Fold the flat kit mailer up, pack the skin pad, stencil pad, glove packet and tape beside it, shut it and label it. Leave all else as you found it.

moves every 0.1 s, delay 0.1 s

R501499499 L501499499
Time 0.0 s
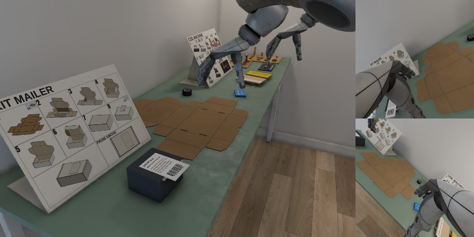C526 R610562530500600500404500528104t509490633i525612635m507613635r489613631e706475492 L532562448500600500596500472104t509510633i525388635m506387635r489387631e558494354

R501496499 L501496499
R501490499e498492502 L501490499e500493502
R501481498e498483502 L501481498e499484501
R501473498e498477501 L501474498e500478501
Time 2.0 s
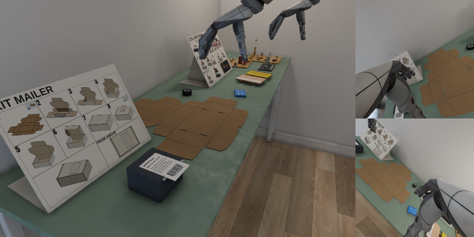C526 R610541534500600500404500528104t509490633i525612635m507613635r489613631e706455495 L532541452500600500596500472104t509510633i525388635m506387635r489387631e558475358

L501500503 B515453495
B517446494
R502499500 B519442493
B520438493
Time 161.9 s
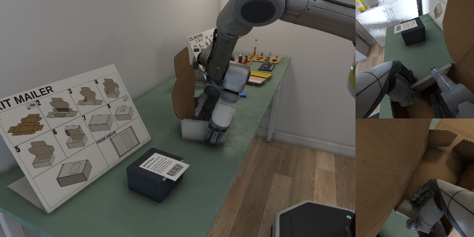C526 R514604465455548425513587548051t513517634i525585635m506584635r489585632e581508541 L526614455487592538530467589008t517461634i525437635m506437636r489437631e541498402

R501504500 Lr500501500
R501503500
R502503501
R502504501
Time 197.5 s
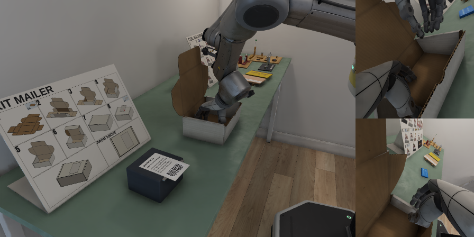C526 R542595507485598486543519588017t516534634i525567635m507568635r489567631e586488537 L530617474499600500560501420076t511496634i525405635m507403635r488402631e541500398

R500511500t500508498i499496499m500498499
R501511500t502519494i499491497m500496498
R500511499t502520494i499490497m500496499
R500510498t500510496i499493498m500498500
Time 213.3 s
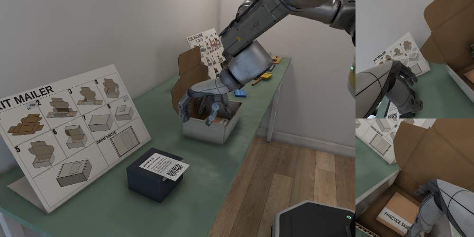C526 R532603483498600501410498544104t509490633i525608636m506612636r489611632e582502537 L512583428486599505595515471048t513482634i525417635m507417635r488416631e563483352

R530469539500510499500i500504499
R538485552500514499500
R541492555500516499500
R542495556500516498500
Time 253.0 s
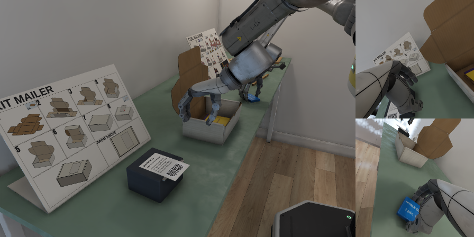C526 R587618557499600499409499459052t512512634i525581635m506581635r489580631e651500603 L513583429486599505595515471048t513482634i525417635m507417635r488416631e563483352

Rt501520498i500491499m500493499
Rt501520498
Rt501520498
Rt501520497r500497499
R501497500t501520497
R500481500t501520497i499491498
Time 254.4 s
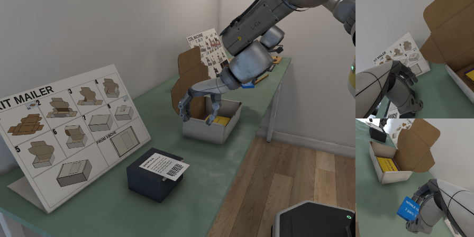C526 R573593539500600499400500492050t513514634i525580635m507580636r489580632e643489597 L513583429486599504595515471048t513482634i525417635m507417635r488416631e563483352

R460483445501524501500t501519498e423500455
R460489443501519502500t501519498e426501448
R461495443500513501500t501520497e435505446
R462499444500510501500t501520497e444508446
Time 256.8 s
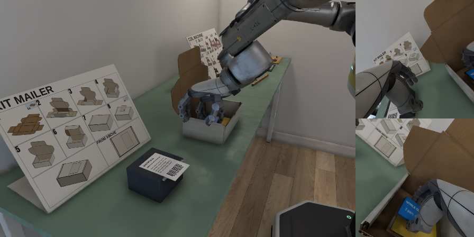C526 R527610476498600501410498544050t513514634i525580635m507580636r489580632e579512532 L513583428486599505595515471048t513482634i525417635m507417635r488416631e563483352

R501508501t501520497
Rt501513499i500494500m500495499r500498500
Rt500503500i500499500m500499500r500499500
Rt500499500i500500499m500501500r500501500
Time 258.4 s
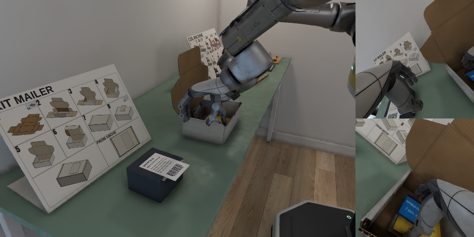C526 R527613476498600501410498544087t510497633i525599635m507600636r489600631e578515532 L513583428486599505595515471048t513482634i525417635m507417635r488416631e563483352

hold
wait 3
R501499502t500502500
hold
hold
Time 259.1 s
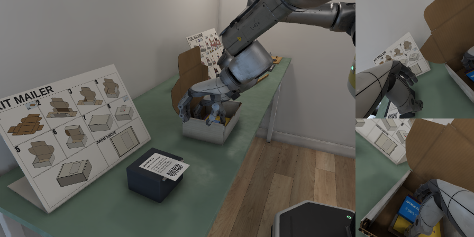C526 R527613476498600501410498544082t511502634i525599635m507600635r489600631e578515532 L513583428486599505595515471048t513482634i525417635m507417635r488416631e563483352

hold
R503477500
R504455501i499498500m500498500r500498500
R508441505t500504500i499497500m500499500
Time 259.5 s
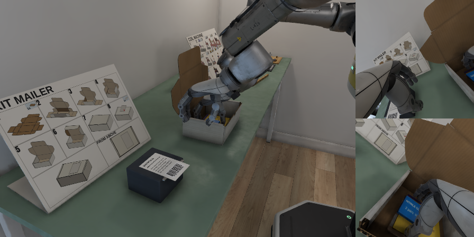C526 R527611476498600501410498544081t511503634i525599635m507600635r489600631e579513532 L512583428486599505595515471048t513482634i525417635m507417635r488416631e563483352

R514444513500501500500t500509501i499495501m500497500
R523460532500504499500t500501500i501500500m500499500
R531481548500506499500i500502500
R535494558500506499500
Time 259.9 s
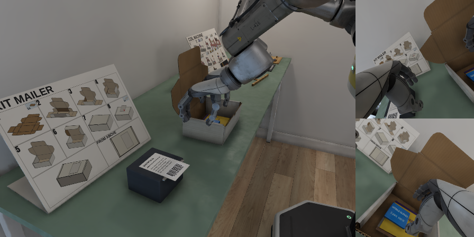C526 R531591480497600501411497545072t512508634i524595636m507597635r489598631e584497541 L513583428486599505595515471048t513482634i525417635m507417635r488416631e563483352

R536497560499506499500
R536498559500507498500t500499500
R536498559500507498500e533491544
R534497560500507499500
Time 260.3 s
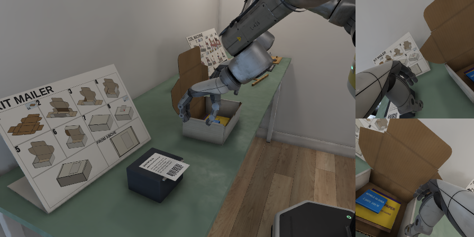C526 R546588505498600500415498553077t511505634i524598636m507597635r489598631e595492561 L513583429486599505595515471048t513482634i525417635m507417635r488416631e563483352

R531497562500507499500
R521499564500507499500
R509500566500508499500
R496501566501508499500e535503529
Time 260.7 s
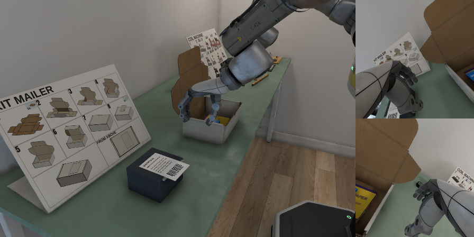C526 R557587530498600500421499561077t511504634i524598636m507597635r489598631e612490579 L513583428486599505595515471048t513482634i525417635m507417635r488416631e563483352

R485502564501508499500e526504520
R473506559501508500500e512508512
R463510552501507501500e498515505
R453515539e482519496
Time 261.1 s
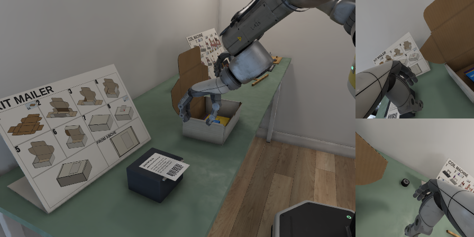C526 R551589556500600500428500570077t511504634i524598636m507597635r489598631e623491589 L513583429486599505595515471048t513482634i525417635m507417635r488416631e563483352

R445519527
R441521518
R439522514501500502500
R440522513
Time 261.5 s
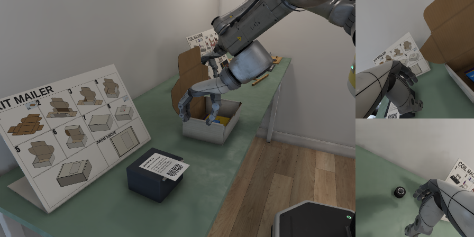C526 R533595569500600500430500572077t511504634i524598636m507597635r489598631e614500586 L513583429486599505595515471048t513482634i525417635m507417635r488416631e563483352

R444520512
R464513507
R486505501
hold
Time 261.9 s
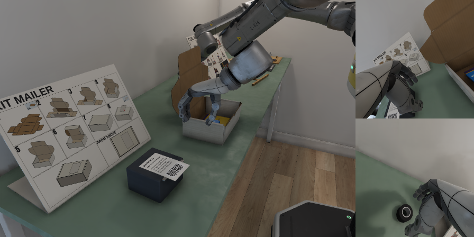C526 R508605574501600501431500572077t511504634i524598636m507597635r489598631e602513577 L512583429486599505595515471048t513482634i525417635m507417635r488416631e563483352

hold
hold
hold
R500500499
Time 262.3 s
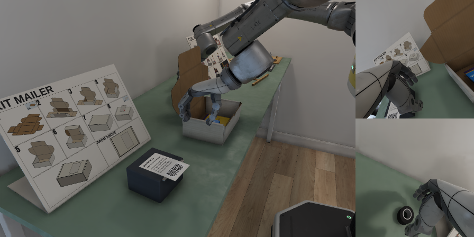C526 R508604574499600501430498572077t511504634i524598636m507597635r489598631e601513577 L513583428486599505595515471048t513482634i525417635m507417635r488416631e563483352

R500500498
hold
R501499499
hold
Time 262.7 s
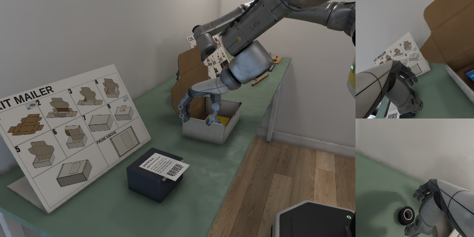C526 R507605574499600501431498572077t511504634i524598636m507597635r489598631e601514577 L513583428486599505595515471048t513482634i525417635m507417635r488416631e563483352

R501499500
R502507501
R504521502
R505529502
R503528501
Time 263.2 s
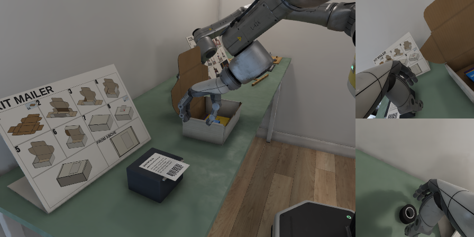C526 R508610574499600501431498572077t511504634i524598636m507597635r489598631e600516576 L513583428486599505595515471048t513482634i525417635m507417635r488416631e563483352

R501518501
R502508500
hold
hold
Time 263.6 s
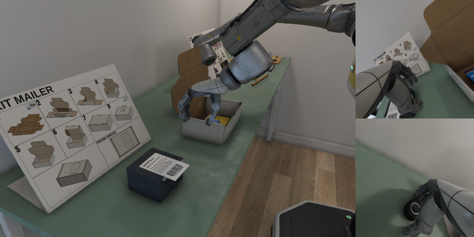C526 R508617574499600501431498572077t511504634i524598636m507597635r489598631e599521576 L513583429486599505595515471048t513482634i525417635m507417635r488416631e563483352

R501499500t501503500i500497500m500497500r500496500
Rt501505500i500496500m500495500r500494500
Ri500496500m500495500r500494500
Rt501505500i500496500m500495500r500495500
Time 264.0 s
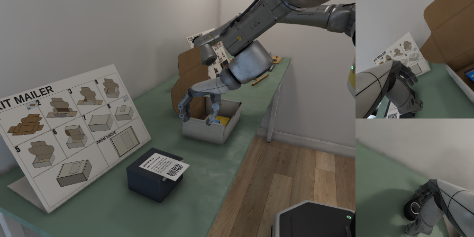C526 R508617574499600501431498572070t512508634i524595636m507594635r489593631e599521576 L513583429486599505595515471048t513482634i525417635m507417635r488416631e563483352

Rt501504500i500496500m500495500r500495500
Rt501504500i501496500m500495500r500495500
Rt501505500i501496500m500495500r500495500
Ri500495500m500495500r500495500
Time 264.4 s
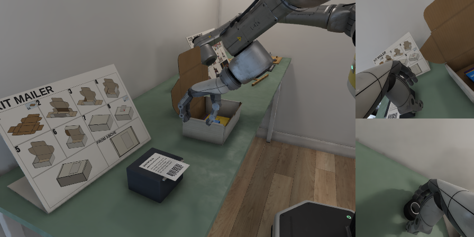C526 R508617574499600501431498572060t512513634i525590636m507587635r489587631e599521576 L513583429486599505595515471048t513482634i525417635m507417635r488416631e563483352

Rt501504500i500495500m500495500r500495500
Rt501504500i500495500m500495500r500495500
Rt501504500i500495500m500495500r500495500
Rt501504500i500495500m500495500r500496500
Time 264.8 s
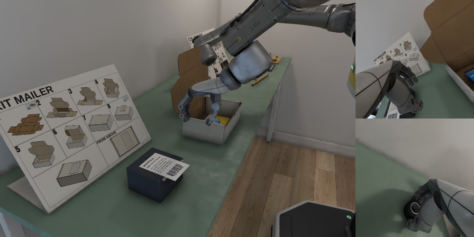C526 R508617574499600501431498572048t513518634i525583636m507581635r489581631e599521576 L513583429486599505595515471048t513482634i525417635m507417635r488416631e563483352

Rt500499500i500494500m500499500r500496500
Ri500494500r500496500
Rt500501500i500499500m500499500r500496500
Rt501509499i499498499m500497499
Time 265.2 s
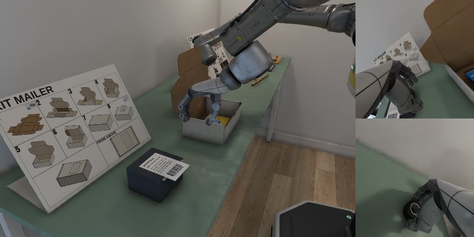C526 R508617574499600501431498572046t513517634i525577636m507579636r489575631e599521576 L513583429486599505595515471048t513482634i525417635m507417635r488416631e563483352

Rt501516498i499495499m500495499
Rt501519497i499491498m500494498
Rt501517497i499490498
Rt501517497i499488498m500492498r500498500
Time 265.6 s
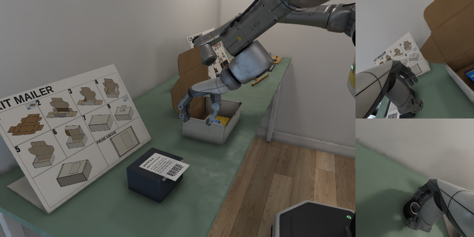C526 R508617574499600501431498572042t514521634i525578636m507579635r489573631e599521576 L513583429486599505595515471048t513482634i525417635m507417635r488416631e563483352

Rt501517497
R502498500t501517497i499489498
Rt501518497
Rt501518497
R502499500t501518497
Rt501518497
R501496500t501518496m500493498
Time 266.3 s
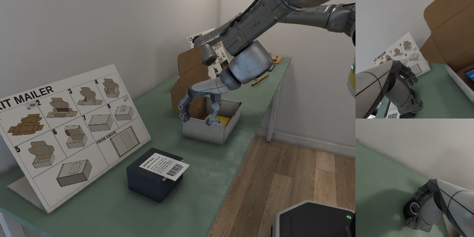C526 R508617574499600501431498572042t514520634i525578636m507578635r489571631e599521576 L513583429486599505595515471048t513482634i525417635m507417635r488416631e563483352

R501481500t501518496
R503464500t501518497
R509455498t501518497
R519457495t501518497
